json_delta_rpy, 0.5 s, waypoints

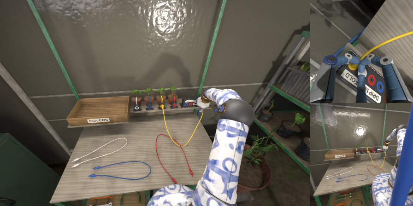R 696 -283 197, 50 -18 -85, -7 97 -25, 0, tips 0 -13 133, 5 2 133, -4 2 133. Base. Camera 23 141 795, 78 -8 -62, -10 -99 0

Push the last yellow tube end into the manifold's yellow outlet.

{"arm": {"position": {"x": 11.5, "y": 2.9, "z": -1.0}, "rotation": {"roll": 0.0, "pitch": -0.2, "yaw": 0.8}, "grip": 0.19, "thumb": {"thumb_x": 0.0, "thumb_y": 22.4, "thumb_z": -20.0}, "index": {"index_x": -29.9, "index_y": -15.8, "index_z": -35.9}, "middle": {"middle_x": 28.7, "middle_y": -16.0, "middle_z": -35.6}}, "base": {"forward": 0.2, "left": -0.3, "turn_left": 0.0}}
